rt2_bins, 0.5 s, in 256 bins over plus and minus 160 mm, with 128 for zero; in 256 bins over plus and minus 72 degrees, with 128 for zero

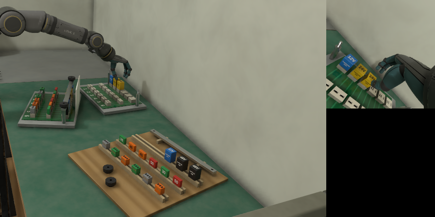R 736 82 91, 17 2 -99, 98 7 17, 30, tips 13 18 104, 22 60 106, 6 60 105. Base. Camera 179 -1284 590, 46 80 -39, 88 -45 11

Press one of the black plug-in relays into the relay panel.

0 112 50 165 127 128 136 141 127 130 129 127 127 128 128 128 128 128 128 128
